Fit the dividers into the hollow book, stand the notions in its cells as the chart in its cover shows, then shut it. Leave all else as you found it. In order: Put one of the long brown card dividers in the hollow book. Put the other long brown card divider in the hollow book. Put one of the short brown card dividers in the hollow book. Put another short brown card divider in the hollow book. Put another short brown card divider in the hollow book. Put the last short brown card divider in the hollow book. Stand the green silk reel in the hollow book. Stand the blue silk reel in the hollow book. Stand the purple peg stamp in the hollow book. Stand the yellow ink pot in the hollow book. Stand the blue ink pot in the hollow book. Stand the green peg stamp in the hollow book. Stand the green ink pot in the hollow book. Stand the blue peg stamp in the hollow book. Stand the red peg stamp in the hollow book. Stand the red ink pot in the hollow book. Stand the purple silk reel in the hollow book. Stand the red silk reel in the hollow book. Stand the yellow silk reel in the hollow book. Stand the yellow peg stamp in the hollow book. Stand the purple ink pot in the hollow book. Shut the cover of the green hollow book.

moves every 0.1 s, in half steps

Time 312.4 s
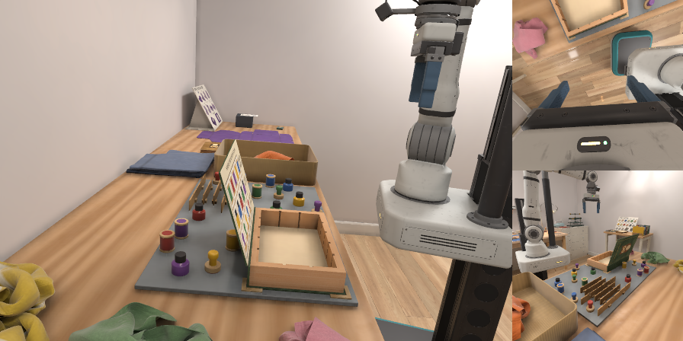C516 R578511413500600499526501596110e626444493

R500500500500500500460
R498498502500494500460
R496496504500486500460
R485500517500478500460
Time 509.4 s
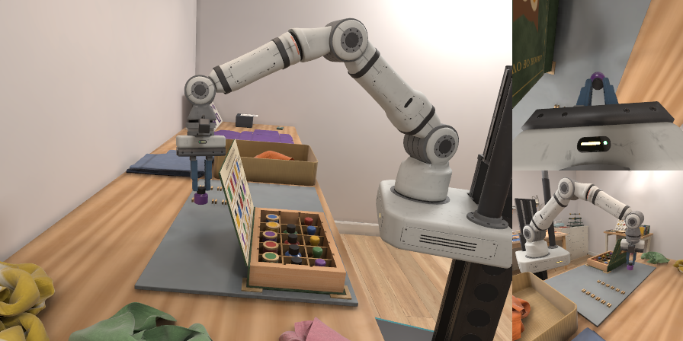C516 R474574454505598482405499467019e555482482

R555498593502494500500
R572496578
R587496559500496500500
R598496537500494500500
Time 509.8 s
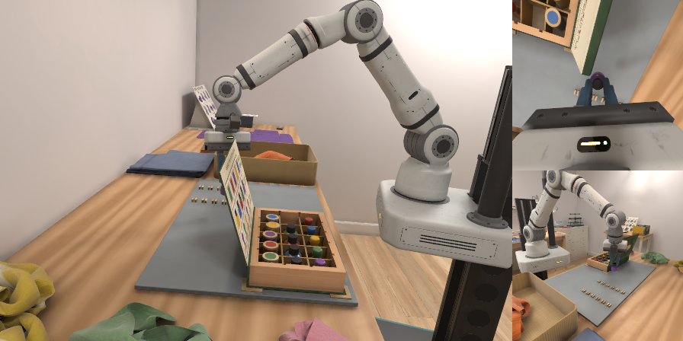C516 R491574469505598483407498464019e565470491

R605496518500494500500
R606496496502494498500
R605494474502494498500
R596494455500494498500
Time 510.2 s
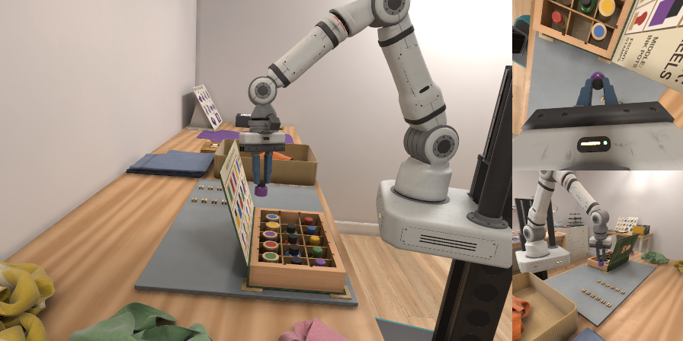C516 R513573467506598484408499460019e580459492

R585496435500492500500
R568500424500492500500
R554504417500492498500
R536510428498492498500
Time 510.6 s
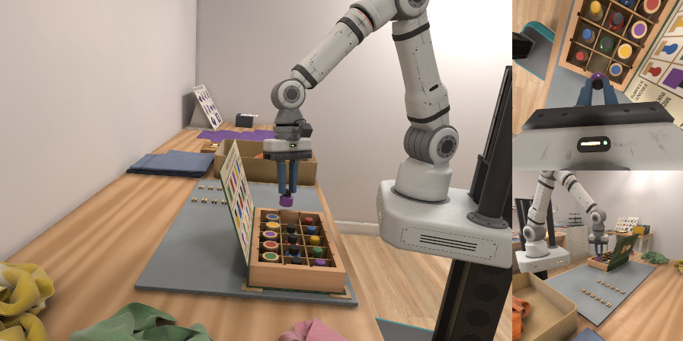C516 R527573451507599484411499454019e588455486

R521516449498494500500
R509514472
hold
R500502498
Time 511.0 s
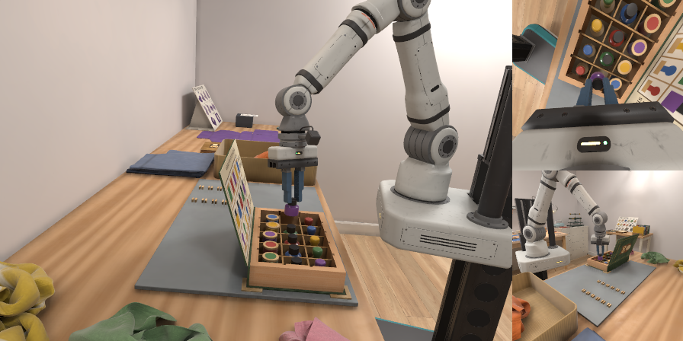C516 R529576446507598484412499453019e588455483

hold
hold
R500508502502498500500
R500520504
R500534502
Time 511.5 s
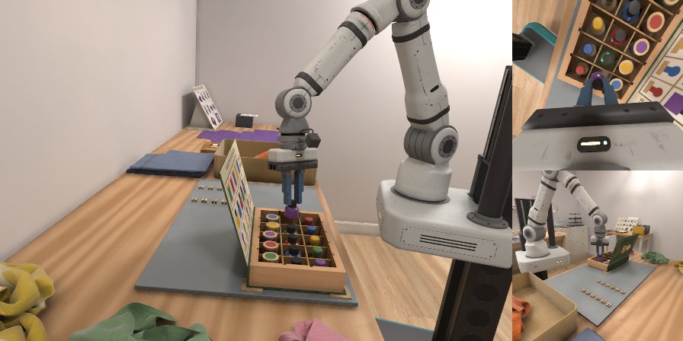C516 R529578446507599485412499452019e587456482

R502542502
R502540500
R500532500
R500520500
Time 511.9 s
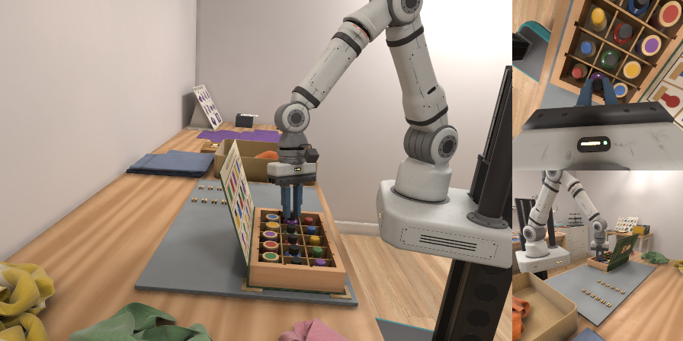C516 R529586446507599485412499452019e582459480

R500510500
R500504500
hold
hold
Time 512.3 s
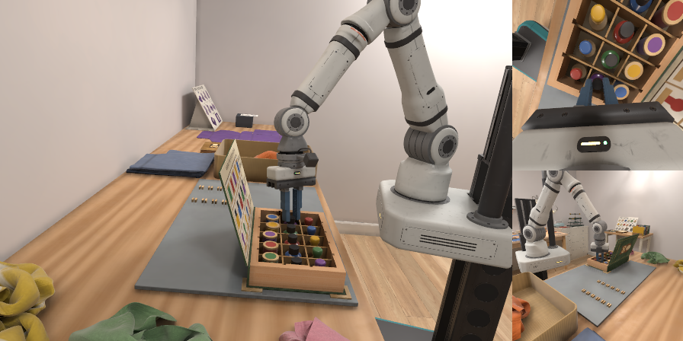C516 R529588446507599485412499452019e581460480

hold
R502498500500500500510
R502498500500500500505
R500500500
hold
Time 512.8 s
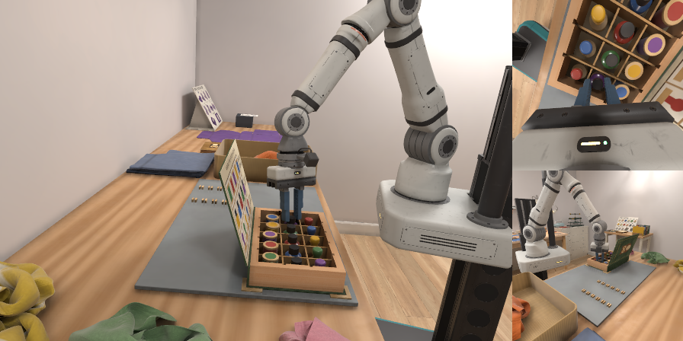C516 R529588446507599485412499452024e581460480

R500490500
R500470500
R494444502502506502500
R484422507504512502500
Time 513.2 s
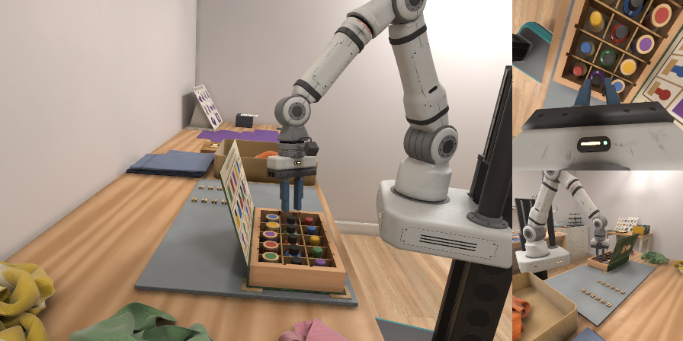C516 R528579446506599485411499455024e585457481

R472408509504516502500
R458402510506520502500
R446404505506522502500
R440408495506522504500
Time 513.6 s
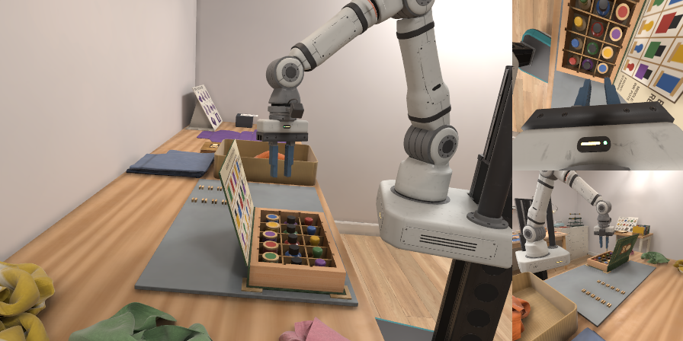C516 R519558448503599488405499468024e591453485

R435412481508522504500
R432416468508522502500
R431428452508522502500
R431440440508524502500
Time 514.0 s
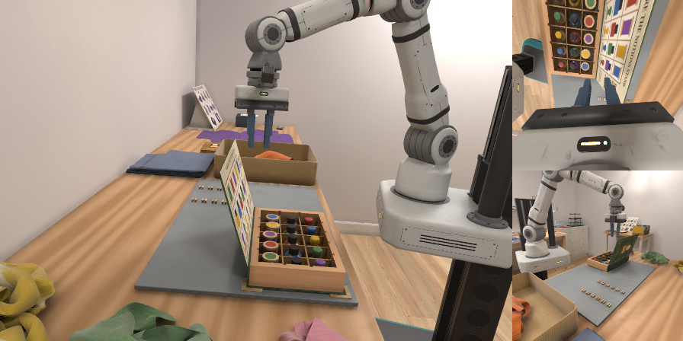C516 R504541440500600494401499485024e587456482

R434456427506522500500
R438472421506520500500
R450490431506518500500
R470504454504516502500
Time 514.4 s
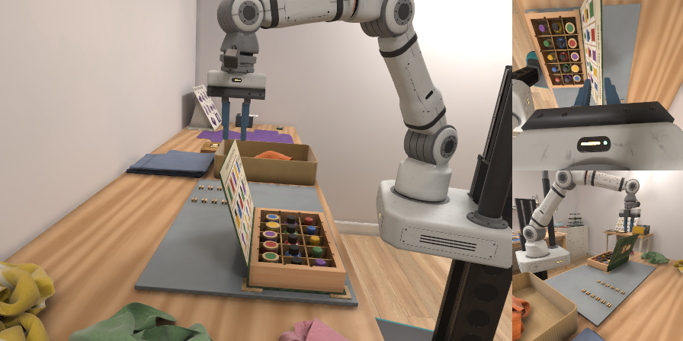C516 R493536425500600499400500499024e575466471

R485508477502510502500
hold
R498502496
hold
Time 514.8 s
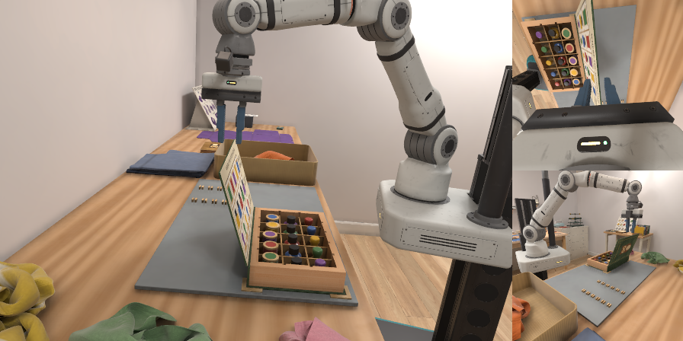C516 R492537423499600499400499502024e573469469

hold
R502518500500500500506
R502536500
R506544500500500502500
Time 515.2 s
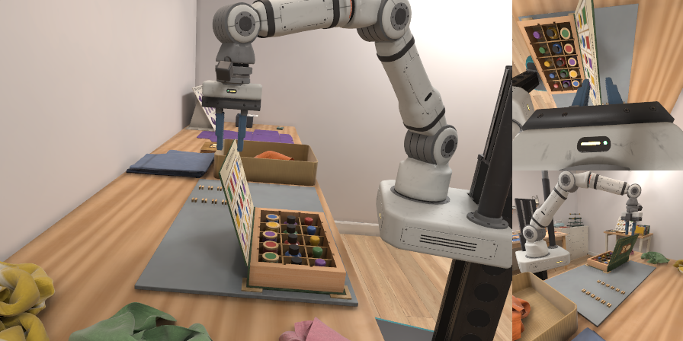C516 R492542423499600499400499502030e573469469

R514538499500500504500
R532518500500500508500
R548500499501500512500
R560492499501500516500
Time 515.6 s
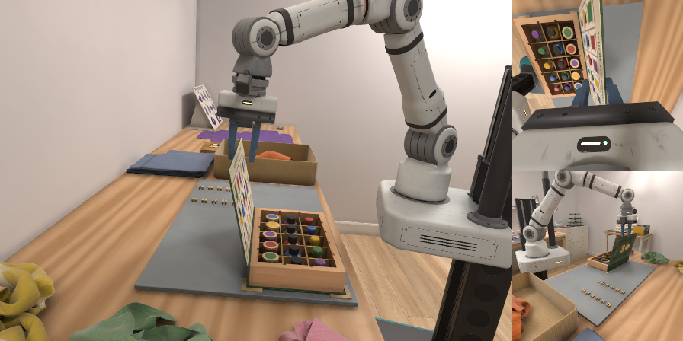C516 R499545423492600500400492503030e579464470

R566494497499500518500
R572502496501500520500
R578510498501500520500
R578520498501500522500
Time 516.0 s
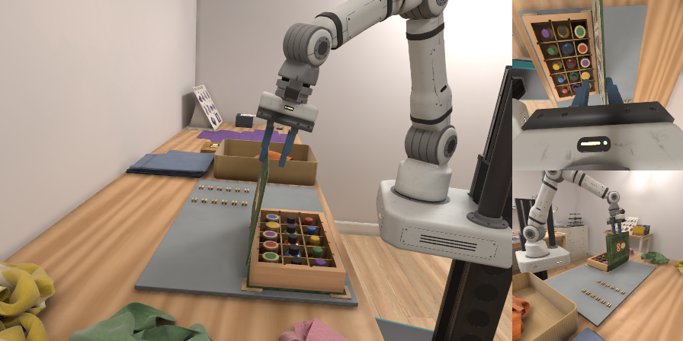C516 R515547422477597500403477503030e595455474

R576528498501500522500
R572536498501500522500
R568544496501500520500
R562552497501500520500
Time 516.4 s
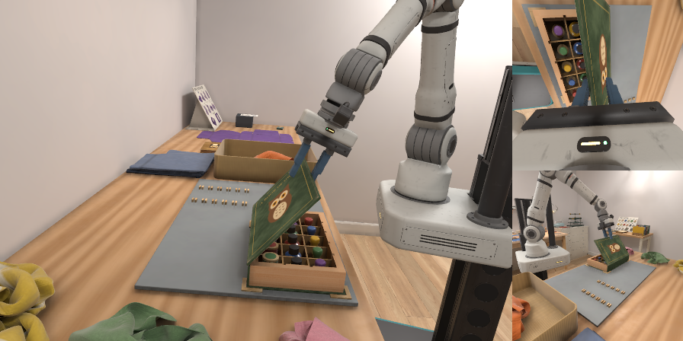C516 R530555422461592501408461503030e607450477

R556560497501500520500
R550564499499500520500
R542568500499500518500
R534566498501502518500
